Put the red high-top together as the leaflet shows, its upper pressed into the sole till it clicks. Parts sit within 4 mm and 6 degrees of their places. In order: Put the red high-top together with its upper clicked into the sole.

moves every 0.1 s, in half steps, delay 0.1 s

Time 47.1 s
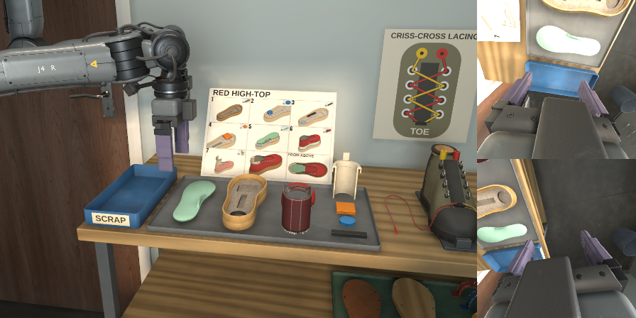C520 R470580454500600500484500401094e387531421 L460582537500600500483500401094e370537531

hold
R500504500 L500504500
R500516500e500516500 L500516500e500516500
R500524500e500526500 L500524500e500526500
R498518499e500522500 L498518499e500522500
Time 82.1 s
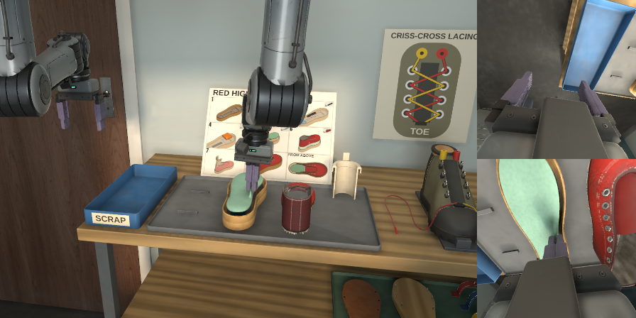C520 R512624515495600500598505479004e519541429 L397586534500600500599500483094e403541444

R502516501
R500514500
R500510500
hold
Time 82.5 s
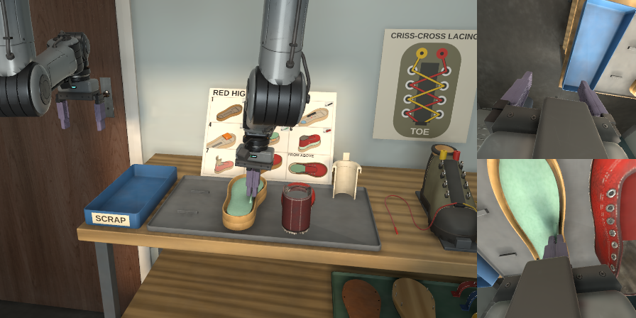C520 R512628515494600500598506479004e518541430 L397586534500600500599500483094e403541444

hold
R500500500500500500510
hold
hold
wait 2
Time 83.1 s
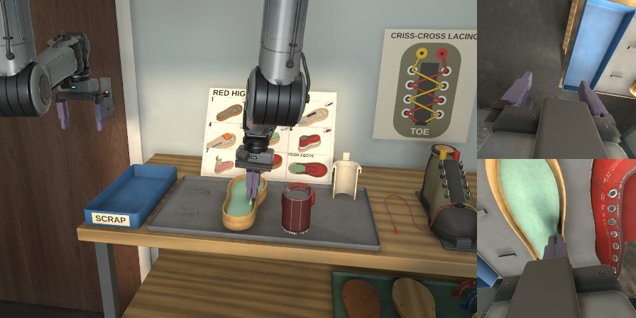C520 R512628515494600500598506479015e518541430 L396586534500600500599500483094e403541444

hold
R500498500500500500540
R500482500500500500540
R503460499500500500540
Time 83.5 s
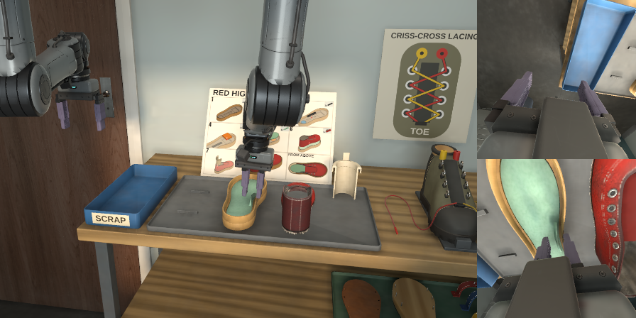C520 R512627515494600500598506479035e518541430 L397586534500600500599500483094e403541444

R508436494500500500540
R519424487501500498540
R545438470499498496500
R572462454499496496500
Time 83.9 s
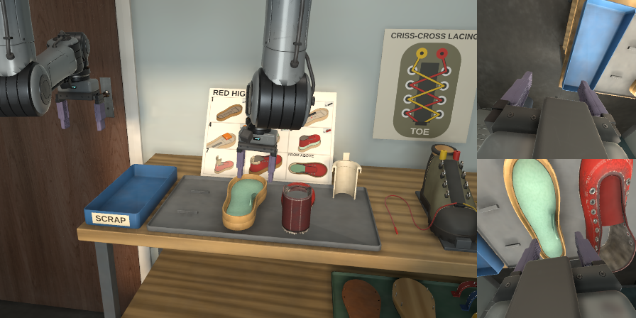C520 R517612511496600501598504480085e521541422 L396586534500600500599500483094e403541444

R588482442499496496500
R588496440499496496500
R570500453499496496500
R548500469499498496500
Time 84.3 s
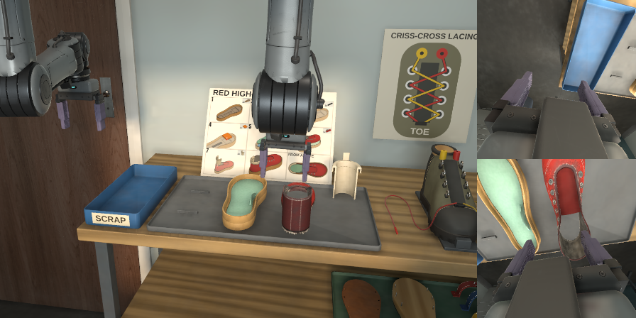C520 R535609499499600501599501483094e520539411 L397586533500600500599500483094e403541444

R523500486
R508502496
hold
R500500500
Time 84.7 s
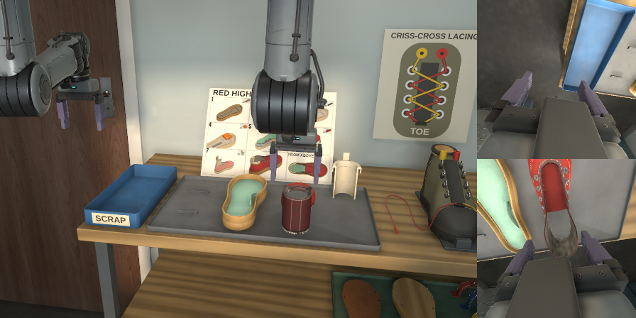C520 R538609498500600500599500483094e521539410 L396586534500600500599500483094e403541444

R502502501
R506510500
R510520501
R510532501
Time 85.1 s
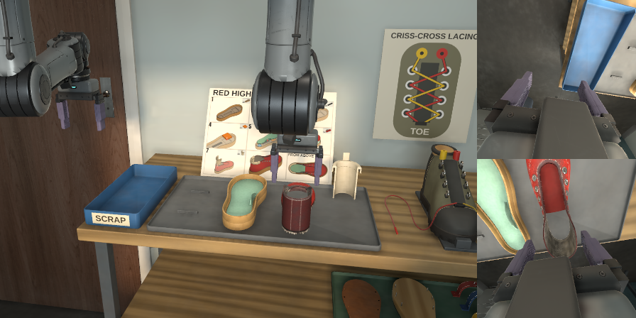C520 R539612498500600500599500483094e521539411 L397586534500600500599500483094e403541444

R508536501
R504534499
R503530499
R500526500
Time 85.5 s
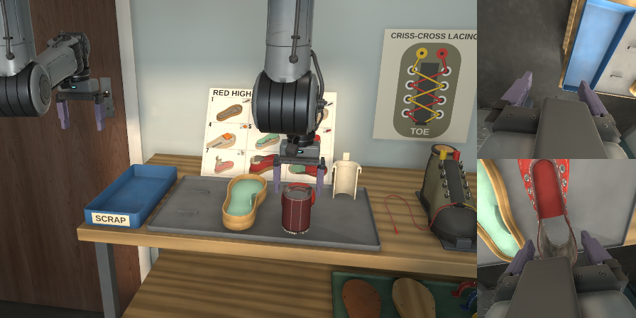C520 R540619498500600500599500483094e521540412 L397586534500600500599500483094e403541444

R500522500
R500520500
R500518500
R500516500
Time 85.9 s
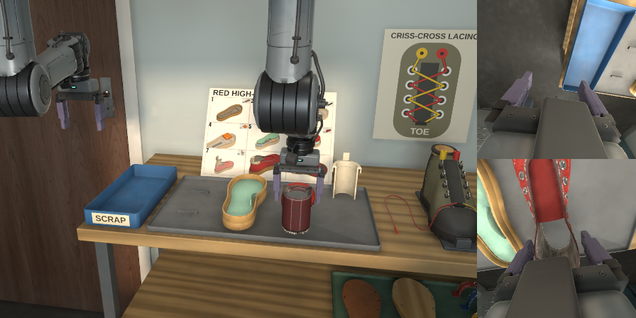C520 R540624498500600500599500483094e522540414 L397586534500600500599500483094e403541444

R500514500
hold
hold
R498500499500500500460
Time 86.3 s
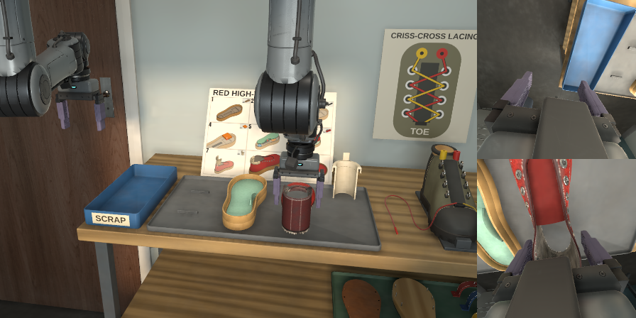C520 R540626498500600500599500483094e522540414 L397586534500600500599500483094e403541444

R498500499500500500460
R500500500500500500460
hold
R500500500500500500471
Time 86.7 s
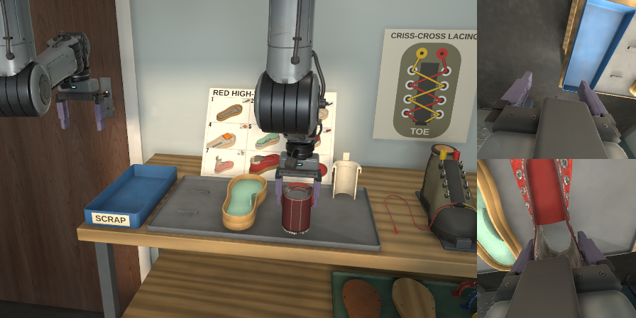C520 R540626498500600500599500483074e522540414 L397586534500600500599500483094e403541444

hold
hold
hold
hold
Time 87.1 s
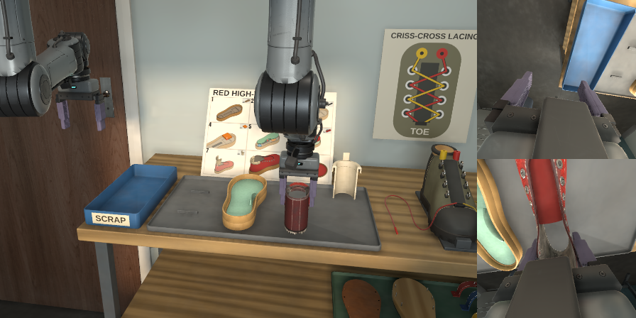C520 R540625498500600500599500483060e522540414 L397586534500600500599500483094e403541444

hold
R498484499
R494462500
R475440507500500500500
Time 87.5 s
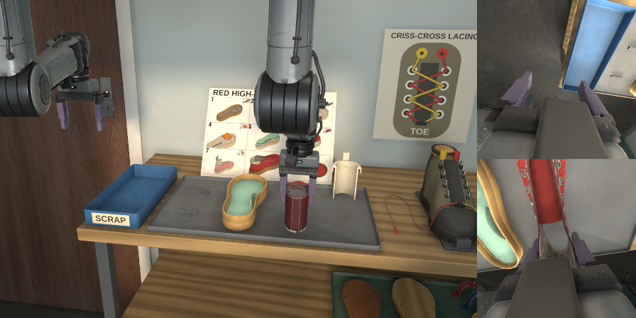C520 R540621498500600500599500483059e522540413 L396586534500600500599500483094e403541444

R448430511
R420446514
R398468516
R389486519
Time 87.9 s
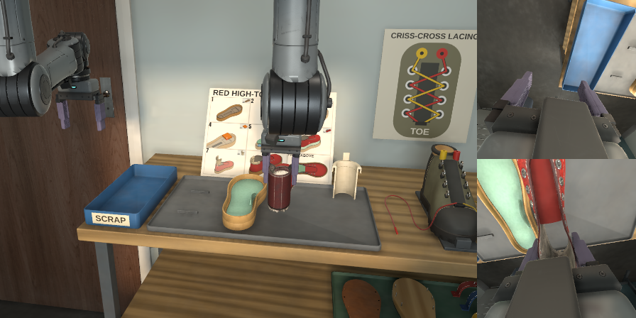C520 R523610500500600500599500483059e525540411 L397586534500600500599500483094e403541444

R395496519
R420508514
R449514509
R473510504
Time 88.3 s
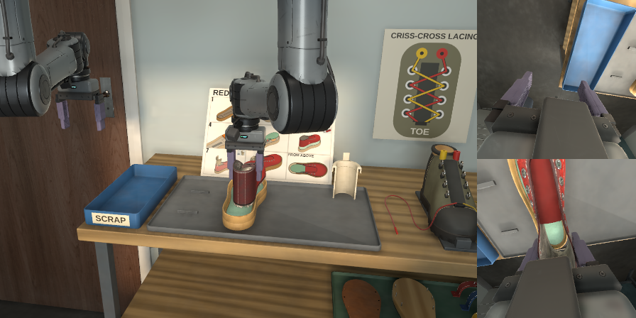C520 R505611504500600500599500483060e527541417 L396586534500600500599500483094e403541444

hold
R500500500502500501500
hold
hold
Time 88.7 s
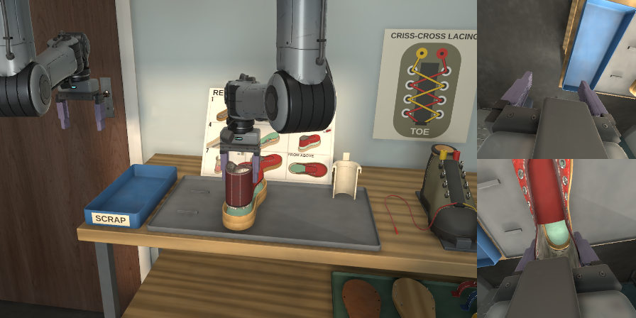C520 R504612504500600500599500483069e527541418 L397586534500600500599500483094e403541444

hold
R500506500
R500514500
R500520500
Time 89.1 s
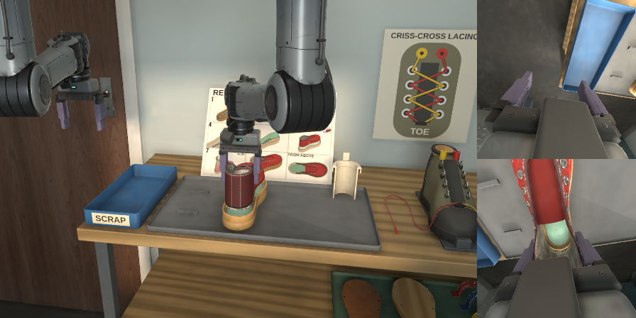C520 R504613504500600500599500483073e527541418 L397586534500600500599500483094e403541444

R499524502
R500524500
R500518500
R500512500
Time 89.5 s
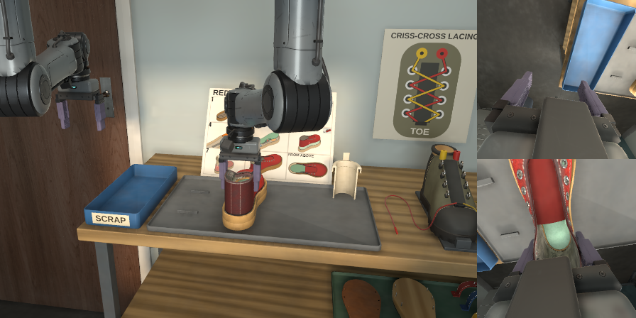C520 R504618504500600501599500483074e526541419 L397586534500600500599500483094e403541444

R500512500
R501514498
hold
hold
R500508500499500502510
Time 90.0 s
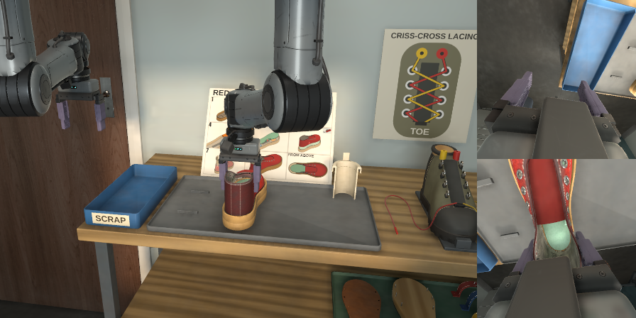C520 R504618504500600501599500483074e526541419 L397586534500600500599500483094e403541444

R500502500499500502514
hold
hold
hold
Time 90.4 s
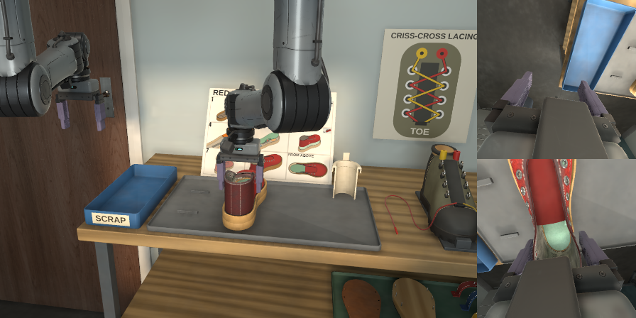C520 R504618504500600500599500483088e525541419 L397586534500600500599500483094e403541444

R500496500
R502486507
R503476516
R504474533
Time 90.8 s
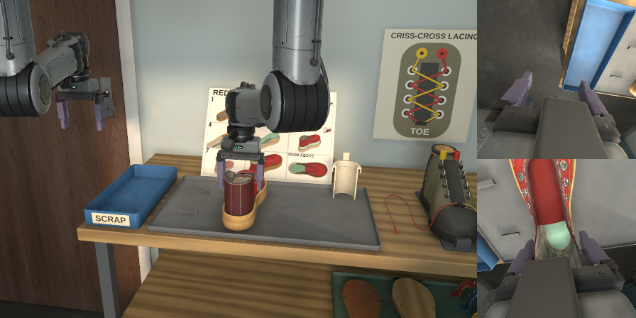C520 R504615505499600501599501483088e525541419 L397586534500600500599500483094e403541444

R508478547500500500460
R509482557500500500460
R512488562498500499460
R512496562498500499460
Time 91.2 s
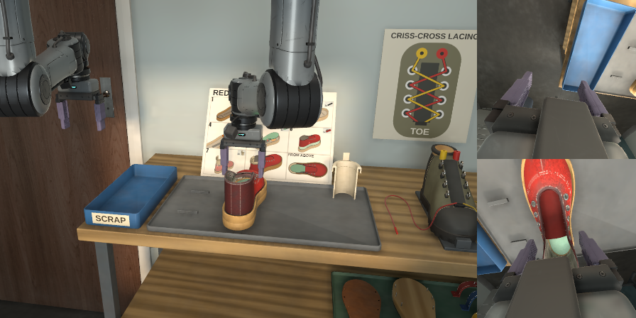C520 R506612517499600500599501483071e523541430 L397586534500600500599500483094e403541444

R511504558501500498460
R508510547501500498473
R507516536500500500500
R504520520
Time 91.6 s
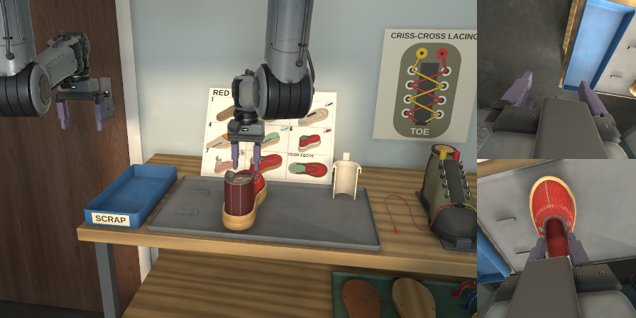C520 R509614528500600500599500483033e522541441 L397586534500600500599500483094e403541444

R502522507
R499522502
R499518502
R500520500
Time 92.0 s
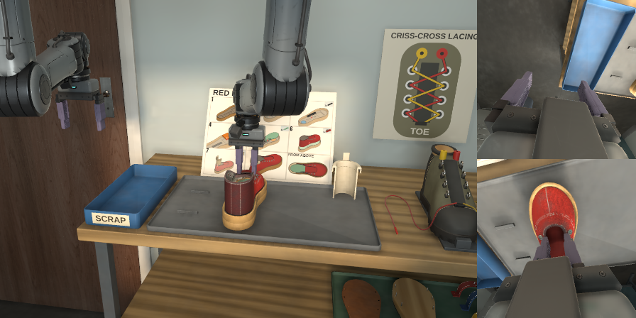C520 R509617529500600499599500483030e521540443 L397586534500600500599500483094e403541444

R500526500
hold
R500526500
hold
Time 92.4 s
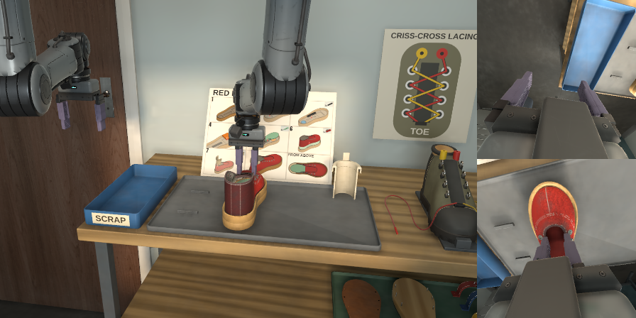C520 R509617529500600498599500483030e521540443 L397586534500600500599500483094e403541444

hold
R500504500504500499497
R502480501
R510444503504494499500
R523422505504486501500
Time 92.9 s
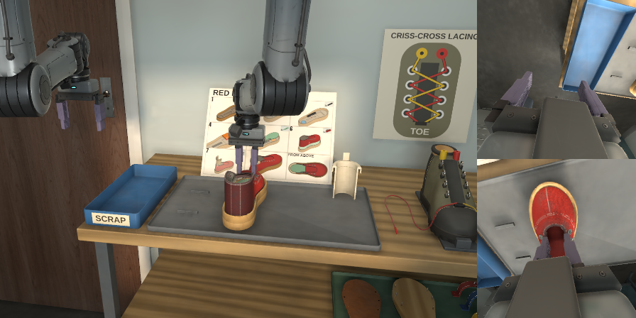C520 R509614529500600499599500484030e522541442 L396586534500600500599500483094e403541444

R545438510502474501500
R563462512500460500500
R585482517500448500500
R601494520500438500500
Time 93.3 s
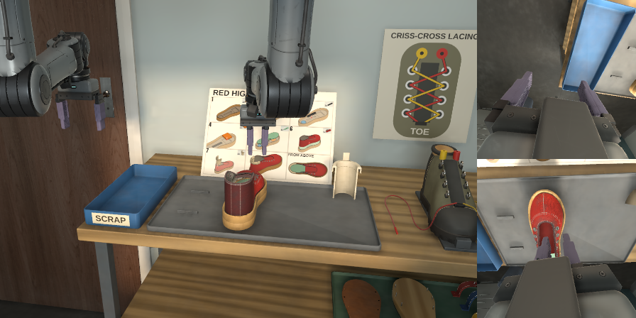C520 R520602532500600500600500508027e524541442 L397586534500600500599500483094e403541444

R615500522500430500500
R622500524500424500500
R624500525501422498500
R622500524501422498500
